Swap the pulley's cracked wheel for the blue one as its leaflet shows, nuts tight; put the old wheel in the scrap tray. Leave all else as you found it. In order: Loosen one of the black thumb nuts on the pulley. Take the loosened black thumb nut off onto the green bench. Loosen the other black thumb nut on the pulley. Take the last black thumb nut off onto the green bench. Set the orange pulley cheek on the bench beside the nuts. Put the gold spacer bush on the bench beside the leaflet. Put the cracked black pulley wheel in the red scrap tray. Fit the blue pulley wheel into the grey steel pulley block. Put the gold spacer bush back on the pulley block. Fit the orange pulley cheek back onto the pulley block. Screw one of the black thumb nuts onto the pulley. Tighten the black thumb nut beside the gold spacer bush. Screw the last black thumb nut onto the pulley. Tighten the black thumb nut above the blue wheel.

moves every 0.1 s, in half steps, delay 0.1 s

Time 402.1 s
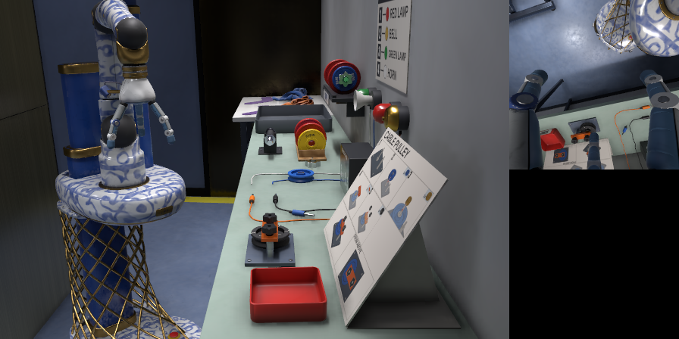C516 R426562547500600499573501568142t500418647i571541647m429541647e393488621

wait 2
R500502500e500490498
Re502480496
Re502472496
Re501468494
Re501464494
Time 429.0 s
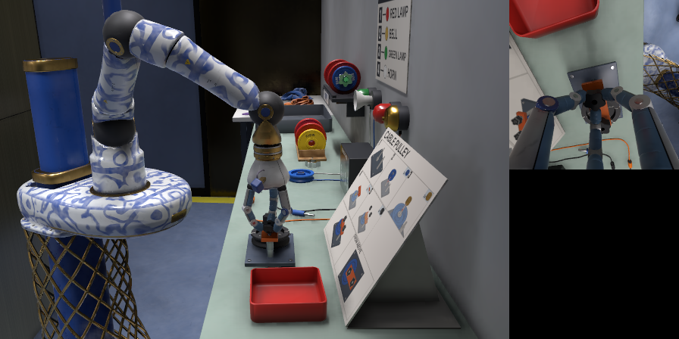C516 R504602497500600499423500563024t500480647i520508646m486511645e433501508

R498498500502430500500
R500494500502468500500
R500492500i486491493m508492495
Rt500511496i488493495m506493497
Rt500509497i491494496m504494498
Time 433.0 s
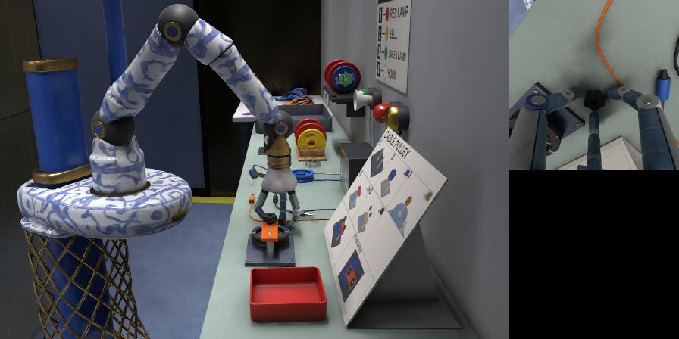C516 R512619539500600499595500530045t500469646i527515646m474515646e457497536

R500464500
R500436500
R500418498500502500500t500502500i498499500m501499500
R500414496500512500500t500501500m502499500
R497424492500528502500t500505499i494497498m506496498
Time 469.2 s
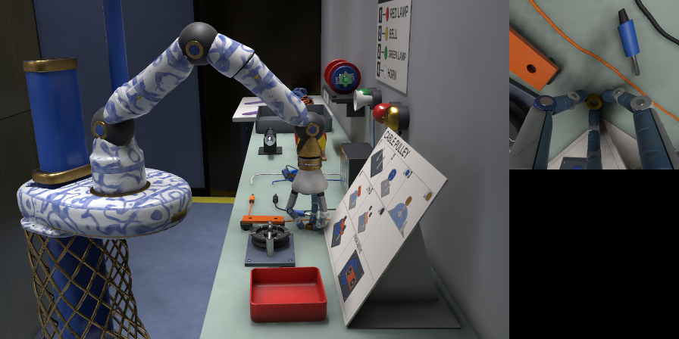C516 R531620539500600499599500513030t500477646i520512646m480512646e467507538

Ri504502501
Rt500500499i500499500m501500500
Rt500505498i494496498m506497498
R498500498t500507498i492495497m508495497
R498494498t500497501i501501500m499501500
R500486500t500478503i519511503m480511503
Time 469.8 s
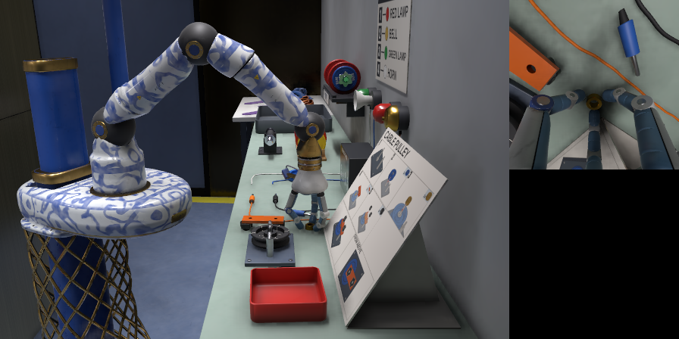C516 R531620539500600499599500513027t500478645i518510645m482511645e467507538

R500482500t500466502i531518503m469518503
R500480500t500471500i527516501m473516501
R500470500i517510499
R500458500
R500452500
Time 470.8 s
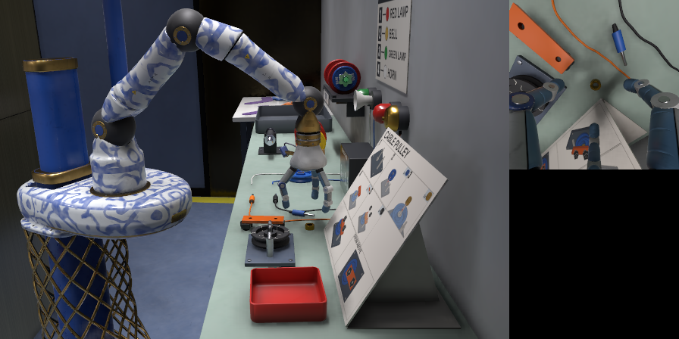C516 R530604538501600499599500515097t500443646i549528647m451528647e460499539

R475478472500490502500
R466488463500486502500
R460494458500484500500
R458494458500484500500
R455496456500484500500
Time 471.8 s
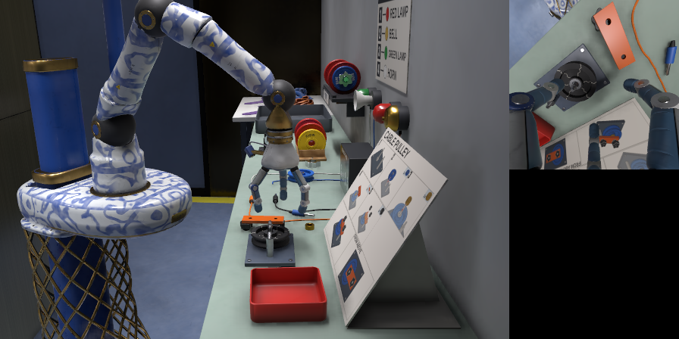C516 R511598519500600499592500539097t500443646i549528647m451528647e445490532

R478520478500492500500
R480524480500492500500
R486544485
R493564495t500503500i498499500m502499500
R498560500t500505500i496497500m504498500
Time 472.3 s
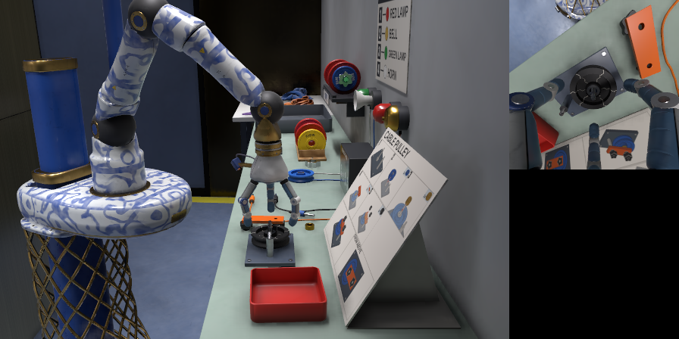C516 R505605513500600500589500546098t500443646i549528647m451528647e443492528

R500542500t500505500
R498520500i496497500m504498500
R500506500t500502500i496498500m504498500
Rt500503500i496498500m504498500
R500500500t500505500i500501500m500500499
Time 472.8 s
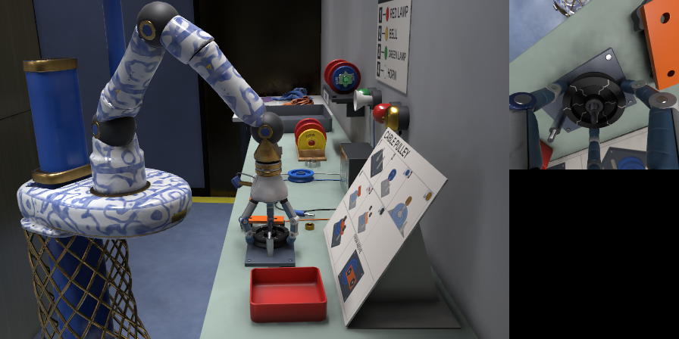C516 R505615513500600499589500546087t500448646i545526647m456526647e448496525

Rt500501500i498499500m501499500
Rt500507500i490494499m510494499
Rt500513498i481489497m519489497
Rt500518497i476486495m524486495
Rm523487495
hold
R500496500
R500486500
R500470500m523488495
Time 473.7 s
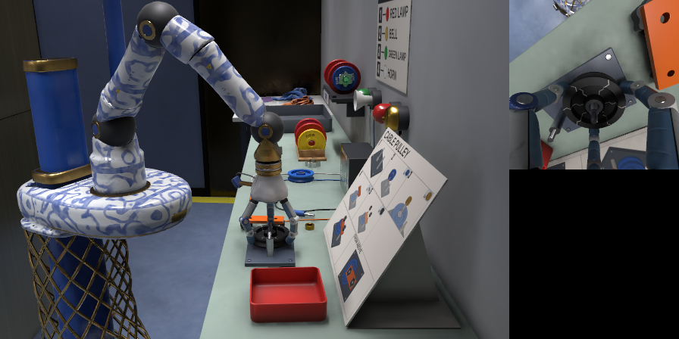C516 R505615513500600499589500546083t500451646i543525646m457525647e448496525

R500452500
R500438498
R501438492
R504444480
R507462447500504502500e488504481
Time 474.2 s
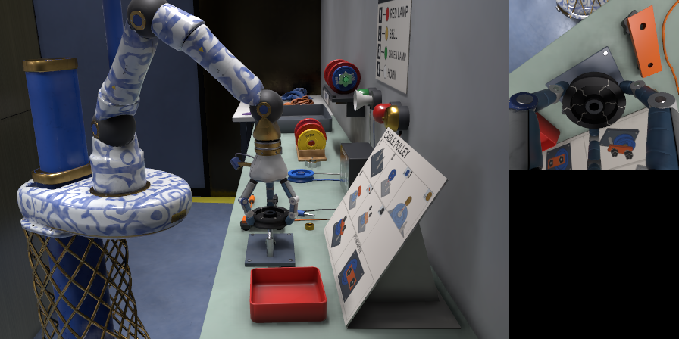C516 R505601512501600499589500546083t500451646i543525646m457525646e442491528

R512478414500510502500
R515492388500512500500
R516498378500512500500
R516500374500514500500
R518500372498514498500
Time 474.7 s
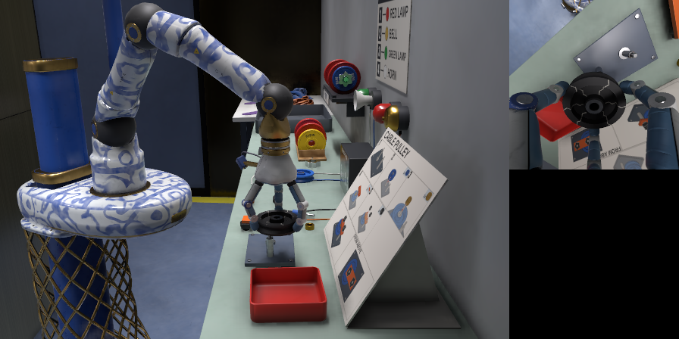C516 R508597486499600500593501538083t500451646i543525646m457525646e442497519

R518500374498512498500
R516502376498512498500
R515512386498512498500
R513522402498512500500
R508528437
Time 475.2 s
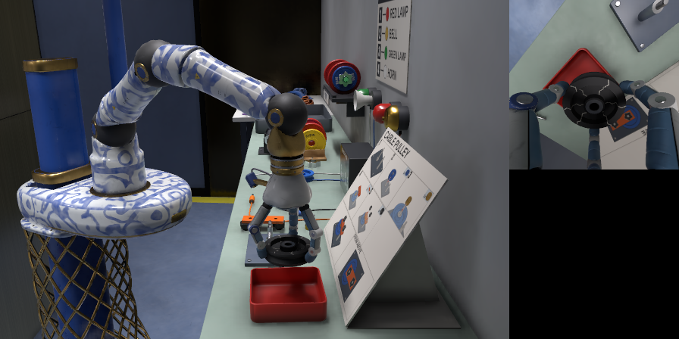C516 R512598455500600500596500527083t500451646i543525646m457525646e449515505

R505530471
R503518492
hold
R502500500498502498500
R500498502
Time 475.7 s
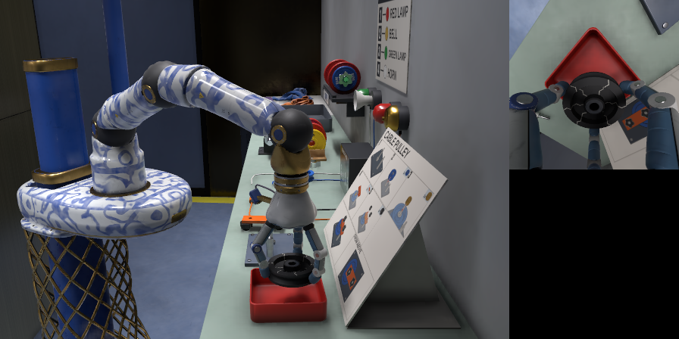C516 R512603449499600500597501525083t500451646i543525646m457525646e453526502

hold
R500498500
hold
hold
R498508500500498500500
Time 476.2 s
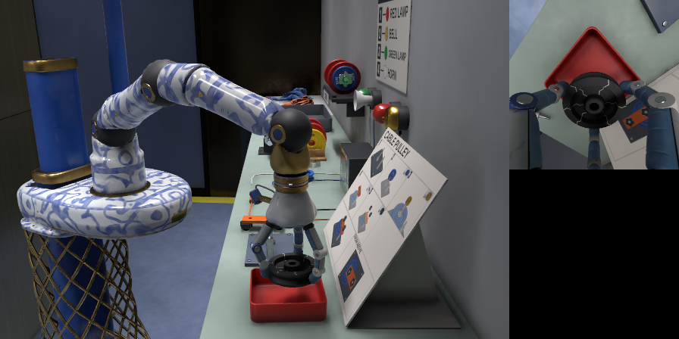C516 R513603449500600499597500524083t500451646i543525646m457525646e452525502

R496520500
R496538500
R498548500
R498550500i476488495m523489495
R500544500t500512498i482491497m518492497
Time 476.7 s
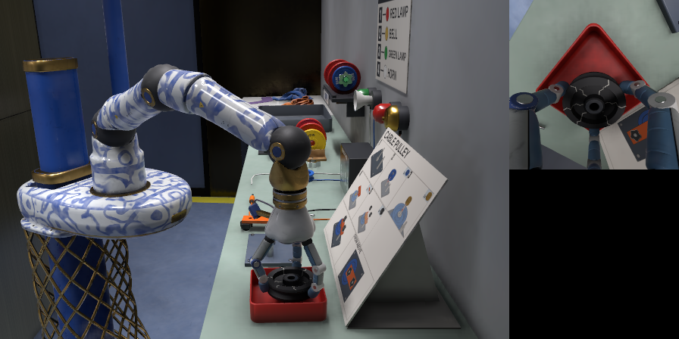C516 R512612449500600499597500525083t500451646i543525646m457525646e452527501

R500532500t500504500i494497500m506497500
R500520500t500499500i501500500m499500500
R500508500t500499500
Rt500498500i501501500m499501500
Rt500498500i502501500m498501500
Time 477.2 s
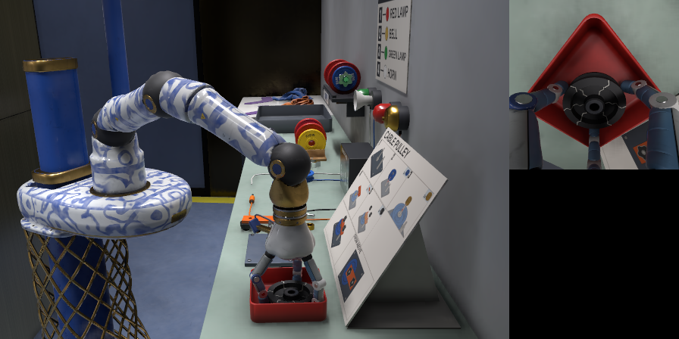C516 R512618449500600499597500525087t500449646i545526647m455526647e453531500

Rt500496500i503502500m497502500
hold
Ri501501500m498501500
hold
hold
R500486500
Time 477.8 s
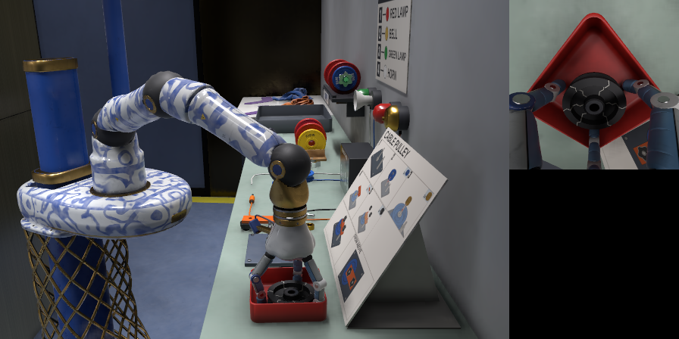C516 R512618449500600499597500525094t500445646i548528647m453528647e453531500

R500468500
R500438500
R500416500
R500408504500498500500
R499410514502496502500t500498500i502501500m498501500
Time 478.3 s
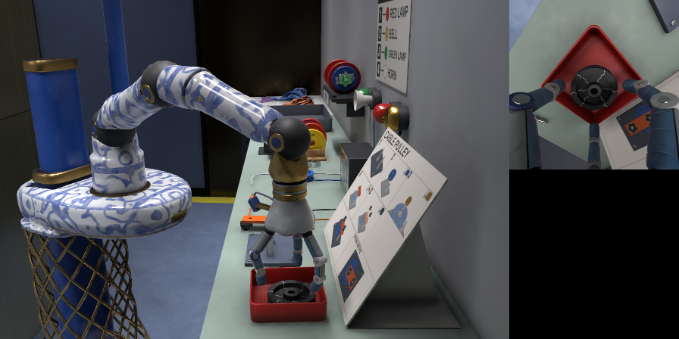C516 R512604449500600499597500525094t500445646i548528647m453528647e452526501

R502430542502492502500t500496500i503502500m496502500
R507452574500486500500
R510474604500480500500i502501500e478428538
R512488621500476502500
R513498627500474502500
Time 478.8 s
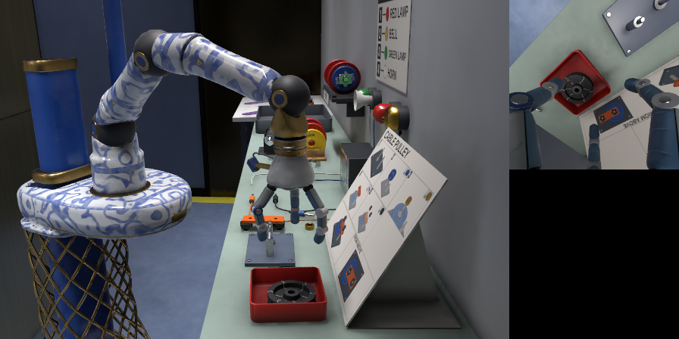C516 R514591466500600499593500536101t500441646i550529647m449530647e448510509

R513500629502474500500
R513500627502476500500
R513498627502476502500
R513498629502474502500
R513500627502474502500
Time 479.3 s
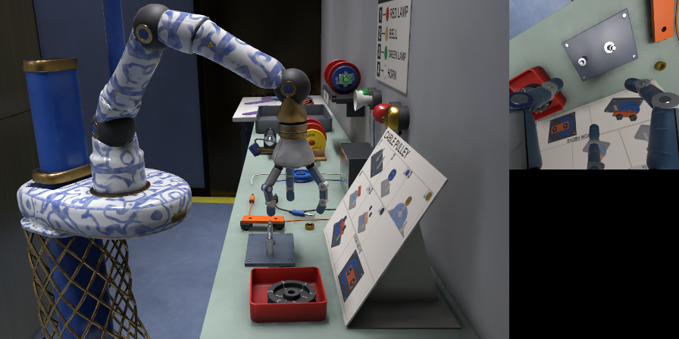C516 R518591500500600498582501557101t500441646i550529647m449530647e446497522

R513500627502474500500
R512500625502474500500
R513498629502474500500
R513498627502476500500
R513500627500476500500
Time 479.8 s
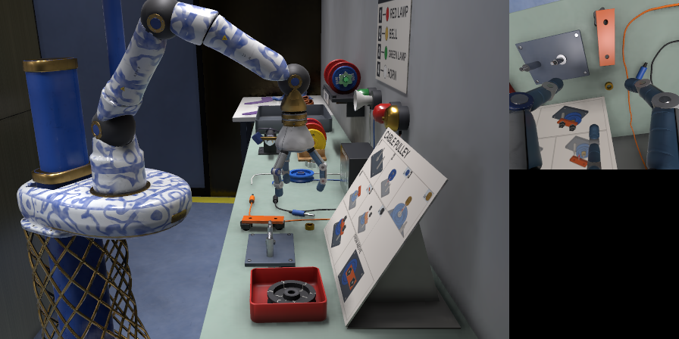C516 R522591533501600499567500575101t500441646i550529647m449530647e448492534

R512500625500476500500
R513498627502474502500
R513498627502474502500e529510533
R513500627502474500500e532514535
R513500627502474500500e534516541
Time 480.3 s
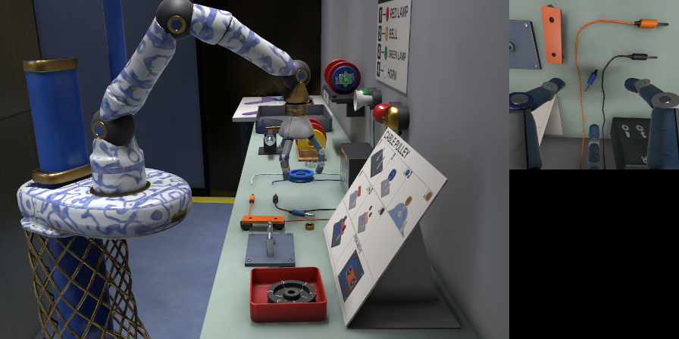C516 R525591567500600499548501588101t500441646i550529647m449530647e455492545

R512500625502476500500e537520547
R513500627500476500500e537524551
R513500627500474498500
R513500627502474498500
R512500625502476500500
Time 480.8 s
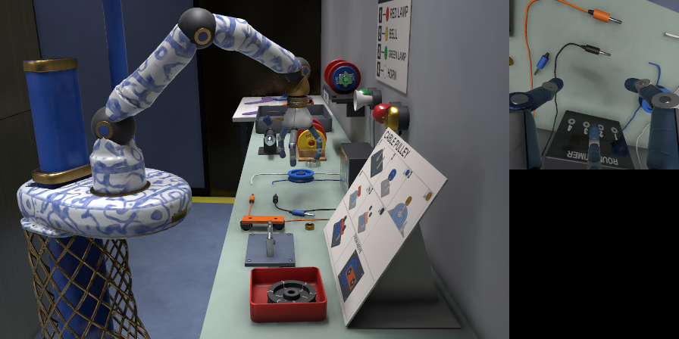C516 R529591601500600499526501596101t500441646i550529647m449530647e465498558

R514500625502476500500
R515500627502474498500
R512502625502474498500
R511512615500478498500
R510526600500480498500
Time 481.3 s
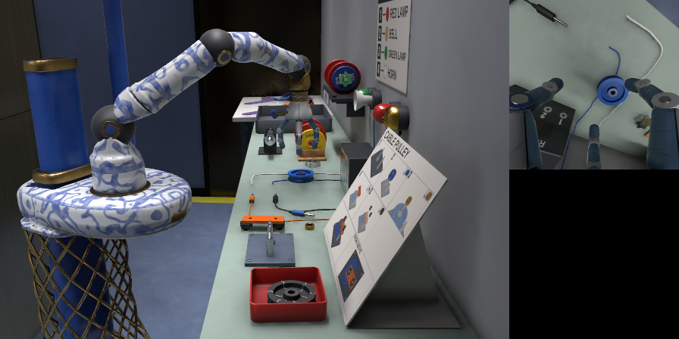C516 R533591634500600499504501600101t500441646i550529647m449530647e474511577

R508550565502486498500
R503566534
R503560510
R500544502
R500520498
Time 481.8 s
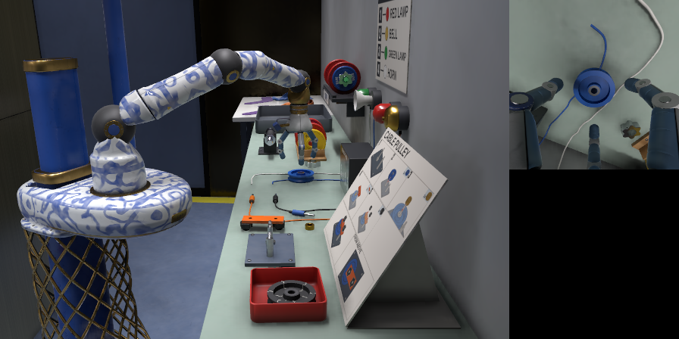C516 R534604646500600500496500600101t500441646i550529647m449530647e478524590

hold
R500500498
hold
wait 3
R504512504
R507526505
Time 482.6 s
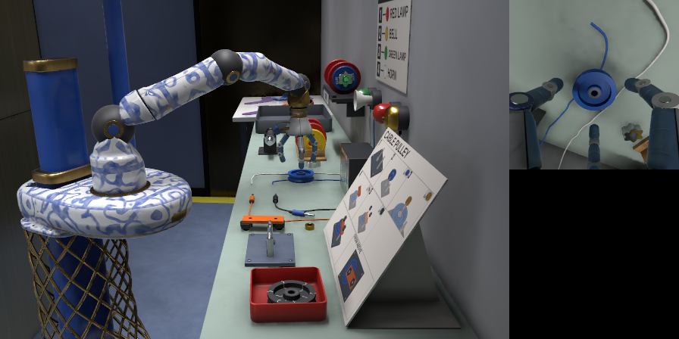C516 R534606646501600500496500600101t500441646i550529647m449530647e478524589

R507544505
R507550505t500504500i498498500m502498500
R504548504t500507500i496497500m504497500
R502536502t500506500
R500518500t500503500i496498500m504498500
